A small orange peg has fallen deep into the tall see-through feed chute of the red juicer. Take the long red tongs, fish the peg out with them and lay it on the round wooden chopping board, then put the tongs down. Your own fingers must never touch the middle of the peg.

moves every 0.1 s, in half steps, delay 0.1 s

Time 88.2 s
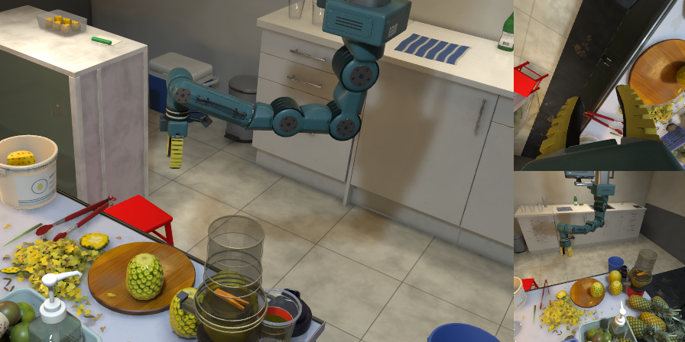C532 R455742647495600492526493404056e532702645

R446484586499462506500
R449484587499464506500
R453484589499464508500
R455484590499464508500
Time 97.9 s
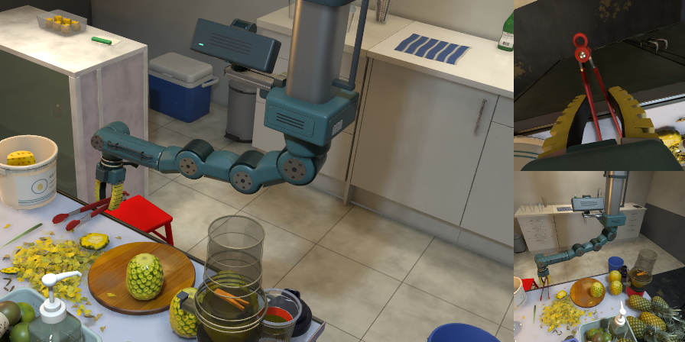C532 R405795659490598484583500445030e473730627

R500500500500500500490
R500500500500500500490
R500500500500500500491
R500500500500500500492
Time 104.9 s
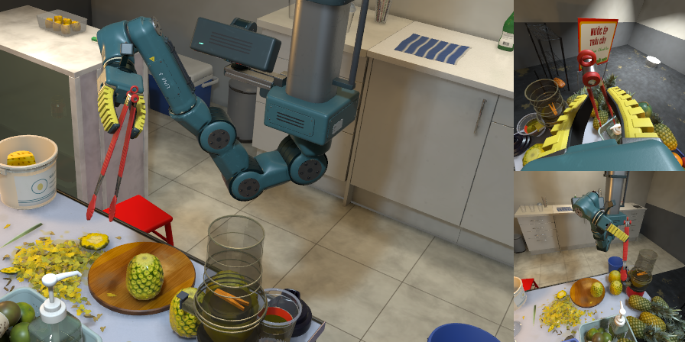C532 R447653519522541412414465462026e486684583

R565458476502496464500
R561462479504496465500
R555466482505496467500
R542476488504498476500
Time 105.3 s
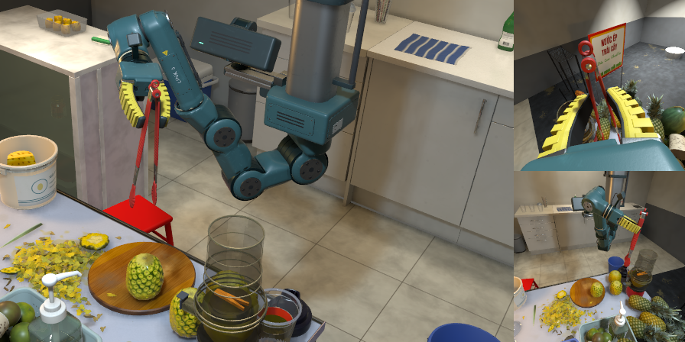C532 R462644513536536414409493459026e490680580

R525484493502498486500
R512492497501498494500
hold
hold
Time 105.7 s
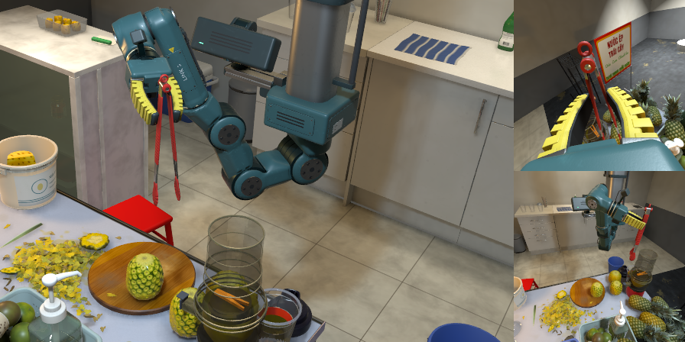C532 R466642512539534415409499458026e491679580

hold
R513500495500498500500
R532498486500494500500
R561496474500488500500
R585496465500484500500
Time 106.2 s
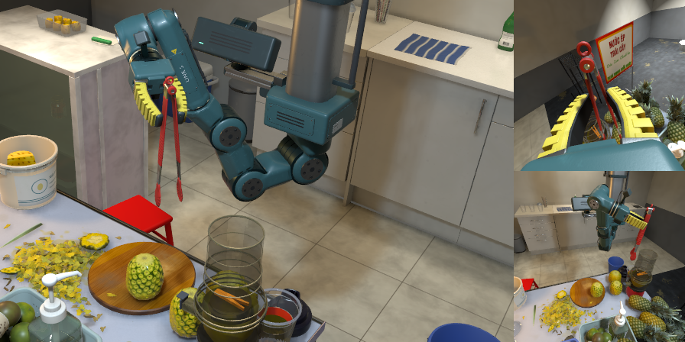C532 R470642510542534416410499456026e493680577

R598496459501482498500
R601498458501480498500
R595506460500480500500
R585518465500484500500
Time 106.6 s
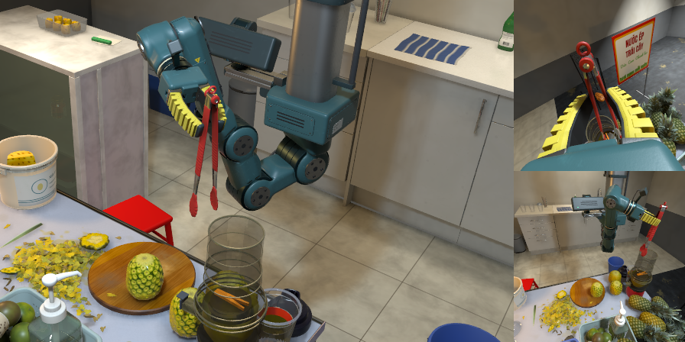C532 R489641503552534422416500445026e499682572

R558548477500488500500
R529576488
R509594495
R503596499500498500500
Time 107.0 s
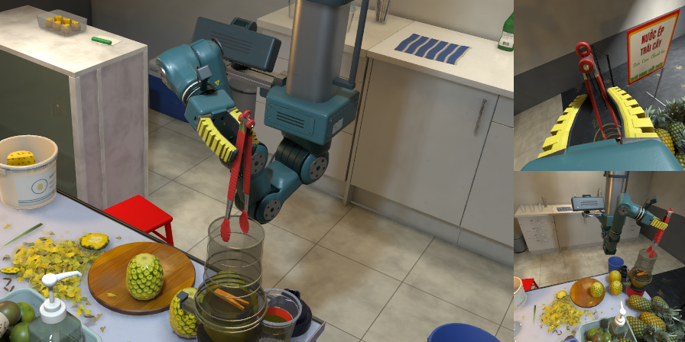C532 R502651497558534426421500438026e505693568

R500594500
R499590502
R500588500
R498580499
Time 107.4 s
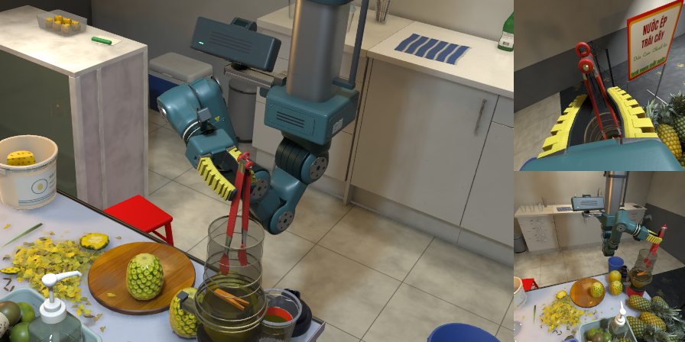C532 R503671497558534426422500438026e507711570

R498558499
R500536500
R500516500
hold
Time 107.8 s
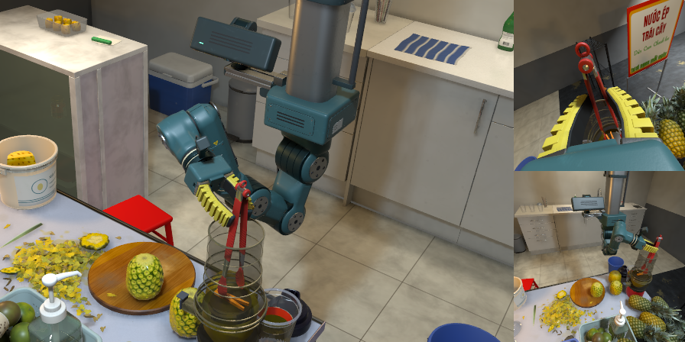C532 R502684497558534426422500438026e509722571

hold
R500506504
R503514508
R503520508
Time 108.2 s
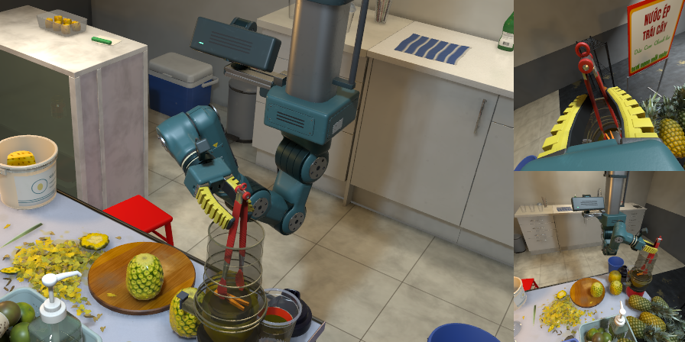C532 R503686497559534427422500438026e509724572

R502522505
R499520502
R497514501
hold
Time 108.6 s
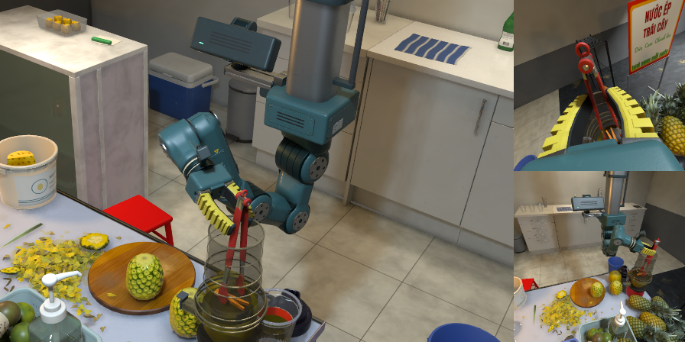C532 R503690498559534426422500438026e510727573

R500502500
R500502500500500500490
R500502500500500500490
R500502500500500500490
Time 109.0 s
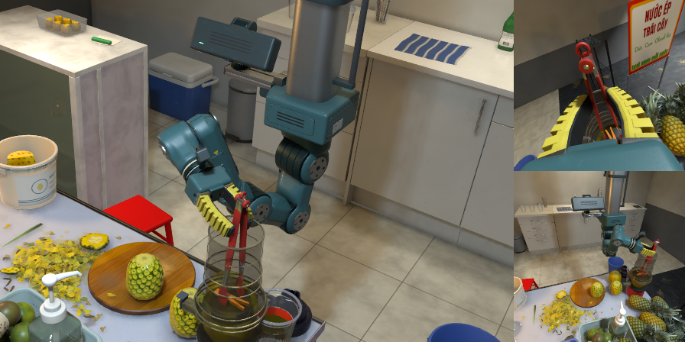C532 R503691498559534426422500438025e510727573

R500504500503500499490
R500502500503500499490
R500494500500500500493
R500480500500500500493
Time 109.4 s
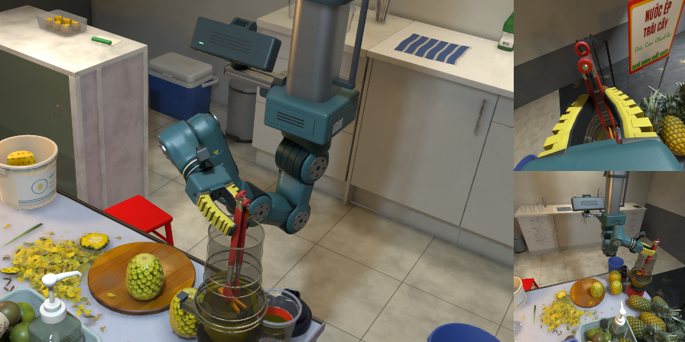C532 R503690498559534427422500438017e510727573

R500450500500500500494
R498424499500500500494
R498404499499500502495e461444470
R500396500500500500495
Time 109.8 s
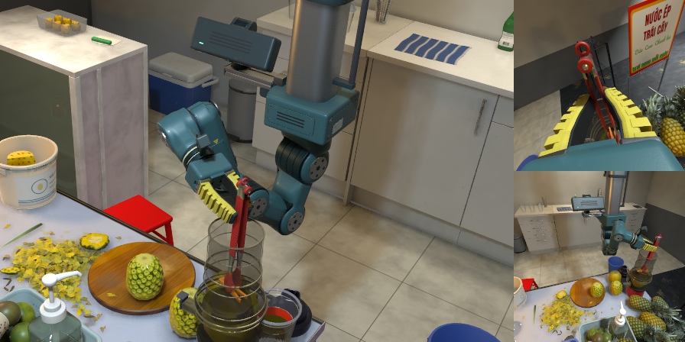C532 R503681498559534427422501437015e507720571

R500390500498502499495
R502392501498502499495
R500394500
R500398500
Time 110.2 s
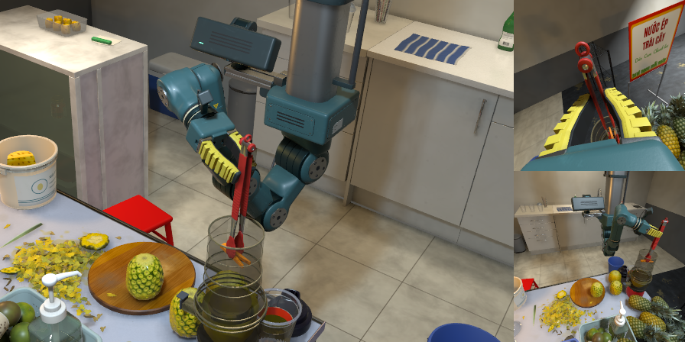C532 R503658498559535427422501437015e501703566

R502420501
R502448501
R501476498
hold
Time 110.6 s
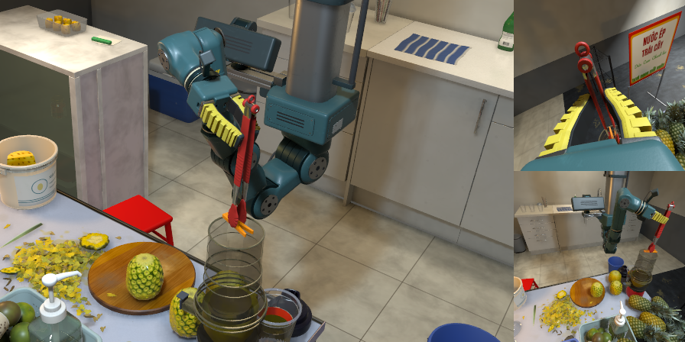C532 R503641498559534427422501437015e499687565

hold
hold
hold
R489500510497502501500
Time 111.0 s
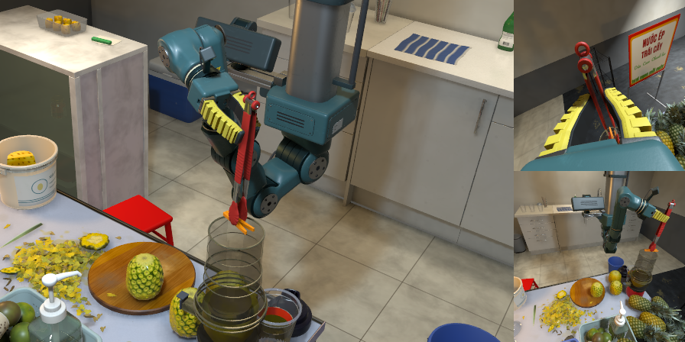C532 R503640498559534426422500438015e499687565

R474502526496506500500
R453506547495514502500
R438510563492520503500
R432520573492522503500
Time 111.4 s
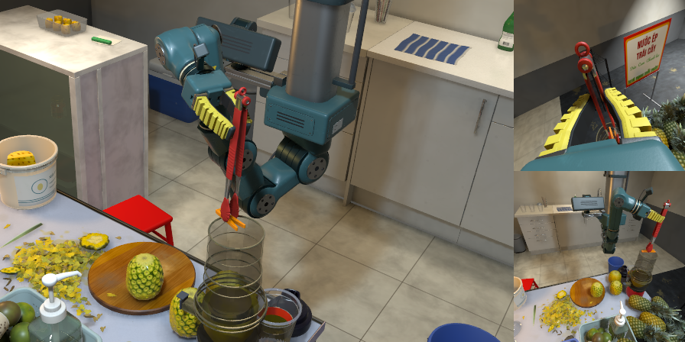C532 R497641504554532422418498442015e497689569

R430532577495522502500
R431544575497522501500
R433554574497522501500
R441562572497520501500
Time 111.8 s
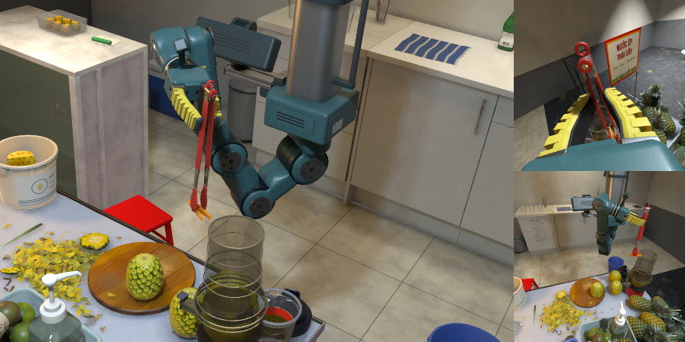C532 R482647520539529413410494458015e493698583

R443566571500522500500
R446570570500522500500
R447572568500522500500
R448574569501522498500
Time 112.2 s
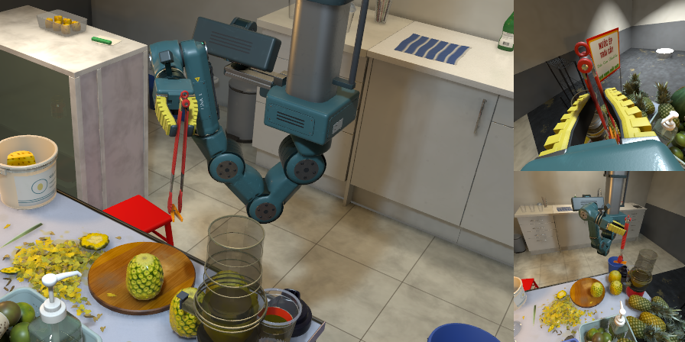C532 R470661536523527407404493474015e494712595

R451576568502524496500
R453576569502524496500
R453576569501524498500
R453578569501524498500
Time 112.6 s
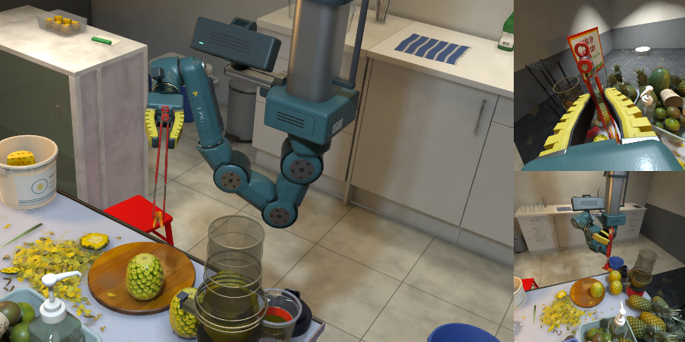C532 R459677551507527404400495492015e499725604

R456580568502522496500
R456580568503522497500
R457580569503524497500
R460582568502524496500
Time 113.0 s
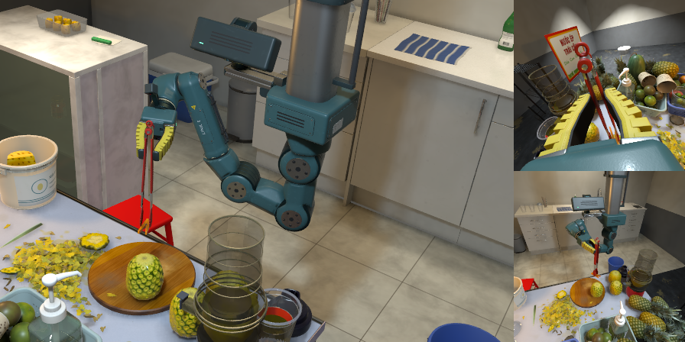C532 R450694566490527404401496509015e505735609

R462584564502522494500
R463586560504522495500
R468590554506524496500
R476592542506520496500
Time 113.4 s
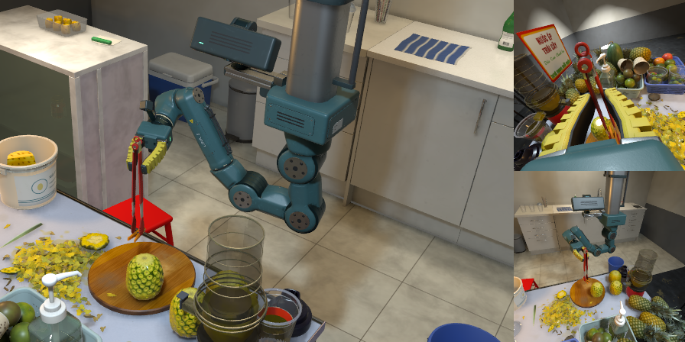C532 R441712580474529408404499527015e511744611

R483590530504516495500
R491584516503510497500
R498574506
R498554499
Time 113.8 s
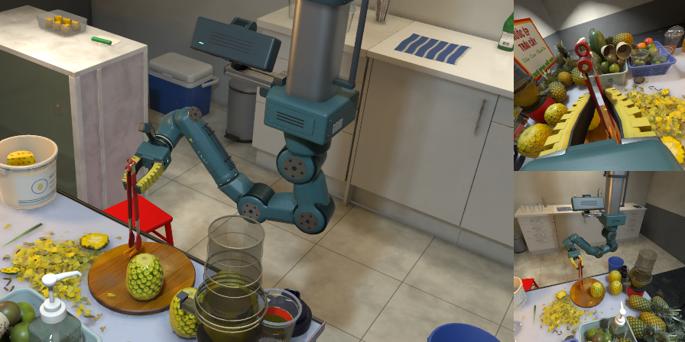C532 R437732587464533413408500538015e518752609

R498536499
R500520500
R500512500501500498513
Re487536505
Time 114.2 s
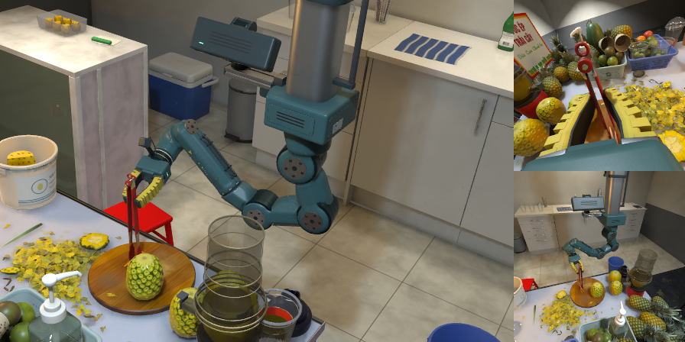C532 R437741587464533413408500538015e520755608

R500506500
R500502500500500500500
R503500499
R500488500
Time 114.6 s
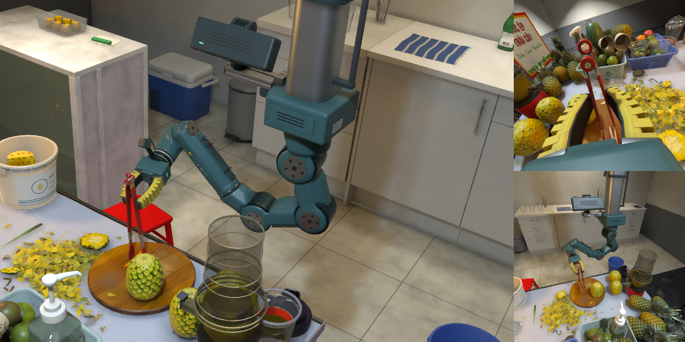C532 R437741587464534413408500538025e520757609

R500474500
R500452500
R500442500500500500490
R500446500500500500490
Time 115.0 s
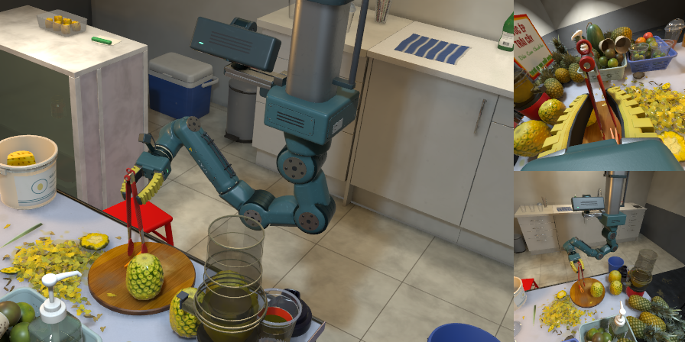C532 R437736587464534413408500538025e518755609

R500458500500500500490
R500478500500500500491
R500492500500500500491
R500500500500500500494
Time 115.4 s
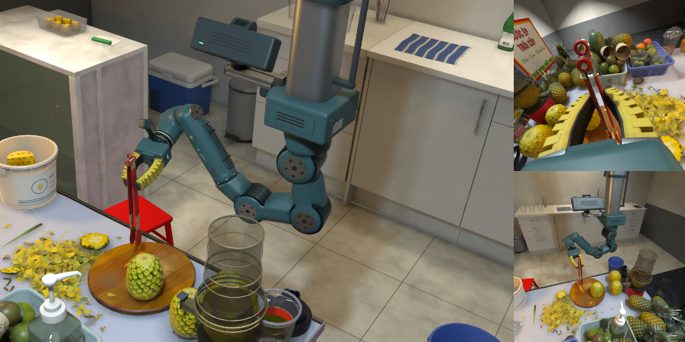C532 R437727587464534413408500538014e515752611

R500500500499500502495
R500500500500500500495
hold
Re491518505
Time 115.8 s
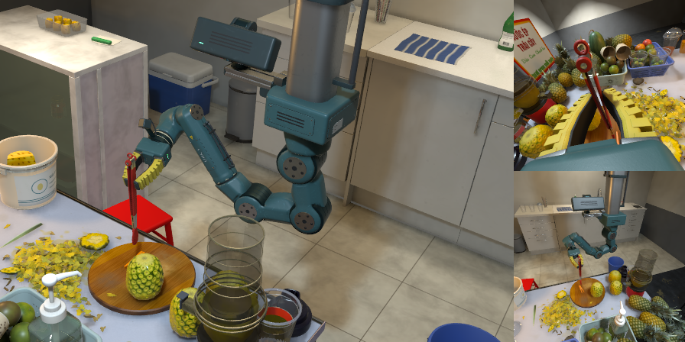C532 R437727587464534413408500538011e515752611

hold
hold
hold
R491498505500498504500
